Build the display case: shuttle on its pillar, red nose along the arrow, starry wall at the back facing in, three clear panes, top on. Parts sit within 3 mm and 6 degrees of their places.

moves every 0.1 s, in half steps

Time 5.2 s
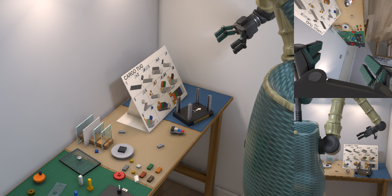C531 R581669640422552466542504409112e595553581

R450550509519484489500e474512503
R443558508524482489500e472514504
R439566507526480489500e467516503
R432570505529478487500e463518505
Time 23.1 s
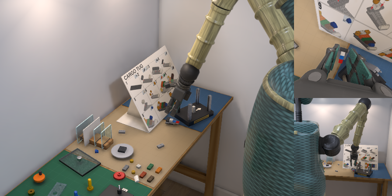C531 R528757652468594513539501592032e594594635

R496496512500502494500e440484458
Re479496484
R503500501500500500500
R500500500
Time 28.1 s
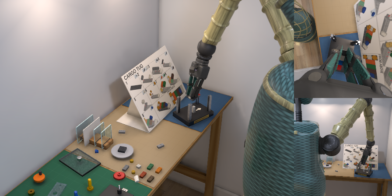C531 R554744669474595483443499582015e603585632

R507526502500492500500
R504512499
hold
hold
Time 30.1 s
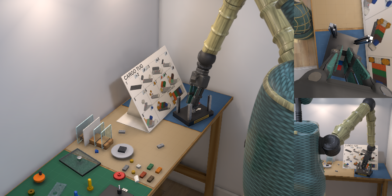C531 R555757670474595482440498580015e603595639

hold
hold
R499502498500500500517
hold
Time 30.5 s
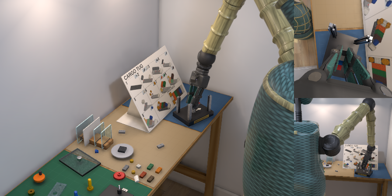C531 R555757670474595482440499580016e603595639

hold
hold
R500490500
R500476500
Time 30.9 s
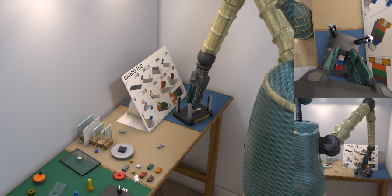C531 R555756670474595482440499580032e603594639

R499454496
R493432492
R478428480499498503500e495448457
R457442464497494503500e486462460
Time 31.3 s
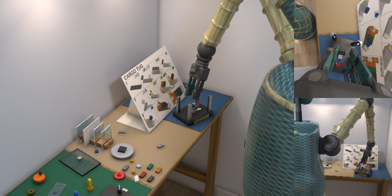C531 R553744668473594481439498579032e604585632

R439464450495492504494e479478471
R424484438494492506500e474492482
R416492432494490506500e470500487
R415494431494490506500e469504490
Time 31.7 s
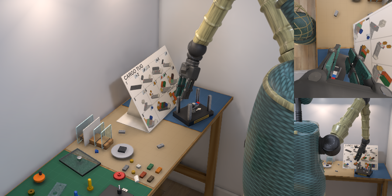C531 R538739655471593476434499575026e598582627

R413492429494490506500
R415492429494490506500
R415492431494492506500
R415494431493492509500e465510491
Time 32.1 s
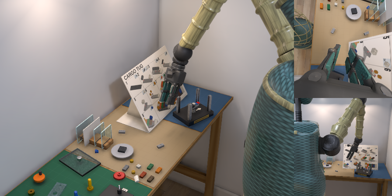C531 R519737640469590470429499571026e590583624

R415494431493490509500e462514490
R415492431494490506500
R415492431494490506500
R415492431492492507500
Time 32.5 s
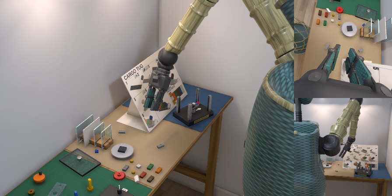C531 R503736627468588465425499566026e581586621

R415494431492492507500e455520488
R415494431492490507500e451520482
R413492429492490507500
R415494431493492505500
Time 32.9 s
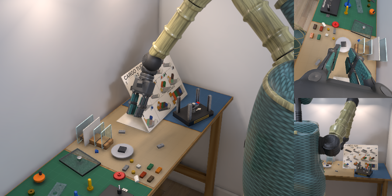C531 R485734612467584457420499560026e571590617

R415496448493492505500
R412500468493492505500
R408506497493494505500e446548492
R404512524495494504500e443560495
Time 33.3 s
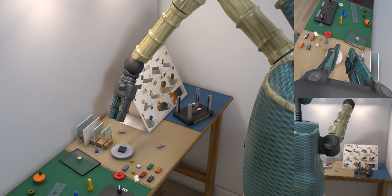C531 R466734602468581451416500555026e559598613

R404516541497494503500e444570499
R404518547497496503500e445576501
R408520546498496505500e449578499
R417522541
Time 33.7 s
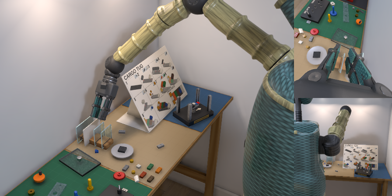C531 R443737611469579447414500551026e547614612

R439524531499498503500
R463522520
R485516512
hold
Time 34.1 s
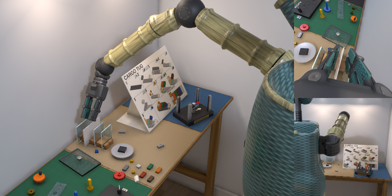C531 R434742616469578446413500550026e541625612

hold
R500498500
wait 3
R500498500
hold
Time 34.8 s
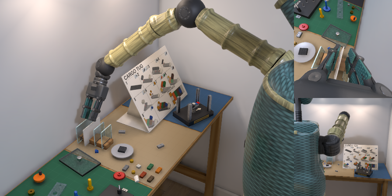C531 R434742616468578446413499550026e541625613

hold
R500500500
hold
R500500500
R499506498
R496516495
R495528491
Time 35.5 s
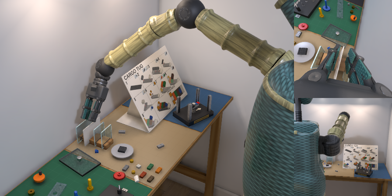C531 R433743616468578446413499550026e541627613

R495536491
R497538492500502500500
R499534496
R500524500
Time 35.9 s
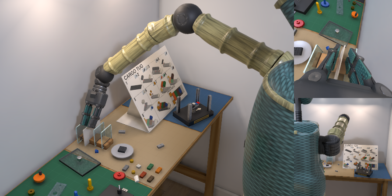C531 R433751615468578447414499551026e539632613

R500516500
R500508500
hold
hold
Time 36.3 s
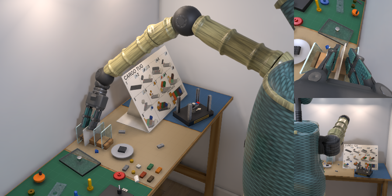C531 R433753615468578447414499551026e539634614

R500498500501500502474
hold
R500498500500500500500
hold
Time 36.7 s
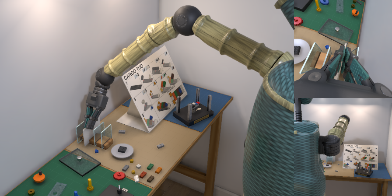C531 R433753615467578447414498551002e539634614

R499500498
hold
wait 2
R502490499
R502478499
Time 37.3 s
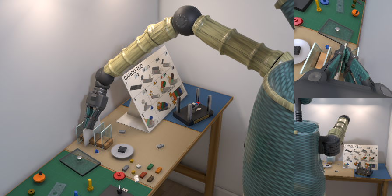C531 R433753615467578447414499551002e539633614

R500452500e505466490
R500428500e507450485
R502406499e515434484
R506396498500502500500
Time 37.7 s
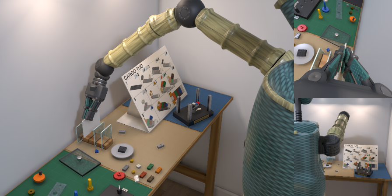C531 R433739615467578447414498551002e541623611

R519402500501510497500
R534416500501518497500
R553430500503526497500
R566438500503534497500e563396480
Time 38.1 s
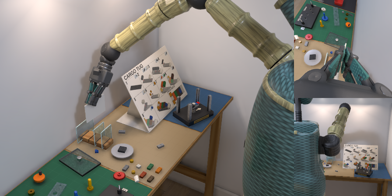C531 R440720615461579452421499562002e552603609

R572442500503536497500e564396471
R572444500504536494500e564404466
R571446502504538494500e563412462
R567450503502538495500
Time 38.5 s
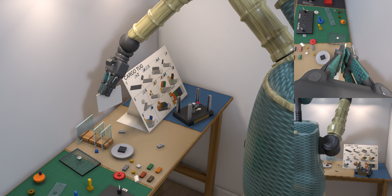C531 R455708615452581467442498581002e566582603

R563460509501538496500
R554476515501538497500
R547492524501538497500
R541504530499538498500
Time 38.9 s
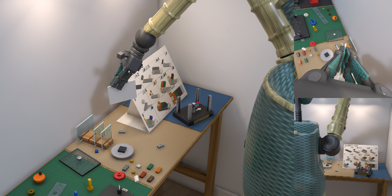C531 R468703618445582482467499594002e577571598

R538508529500538500500
R538508529501538502500
R541506530500538500500
R541506530500538500500
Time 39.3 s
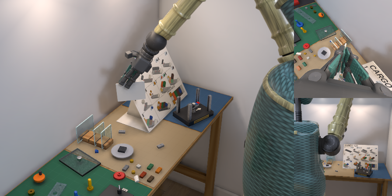C531 R476705625442581497495500600002e584568601

R538506529502538499500
R539508531502538499500
R541508530500538500500
R541508530501538502500e540508541
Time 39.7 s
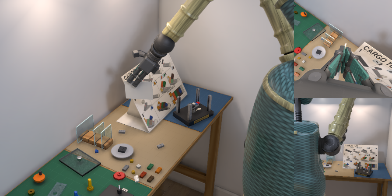C531 R485706632443581514524500597002e591567605

R541508530501538502500e541512543
R541508532500540500500e534510535
R540506528500540500500e524508525
R540506528502538499500
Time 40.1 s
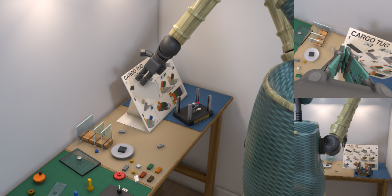C531 R494708639449580530551501586002e599570613

R540508528502538499500
R539508531500538500500
R541508530500538500500
R541506530503540501500e501504504
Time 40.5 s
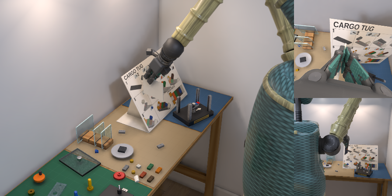C531 R503710645459580543573501568002e600570615

R540506528503540501500e497504503
R541508530502538499500e490502497
R541508530502538499500
R540508528502538499500
